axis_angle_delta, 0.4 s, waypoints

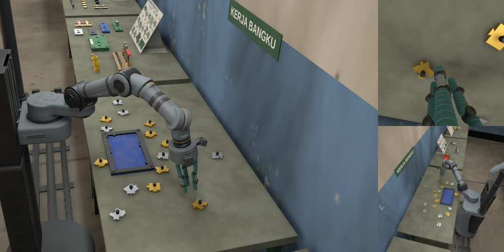R 577 -424 60, 18 -3 -98, -88 43 -18, 29. Base. Camera 218 -1612 1074, 24 82 -52, 97 -24 6

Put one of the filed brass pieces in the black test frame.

position: 3.2 -3.7 -1.8; rotation: -0.24 -0.02 -0.97 15.1
base: 0.0 0.0 0.0
